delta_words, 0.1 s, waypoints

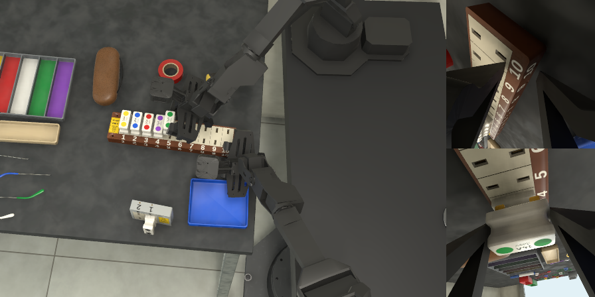R -69 1224 597, -52 85 6, -11 0 -99, 49. L 57 1276 543, -35 74 57, -9 58 -81, 28. Camera 1304, 4 92 40, 100 -4 0

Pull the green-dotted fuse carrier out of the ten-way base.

R right 2 up 14 away 3 tipaway 0 close 9 L up 12 near 1 tipaway 0 open 18
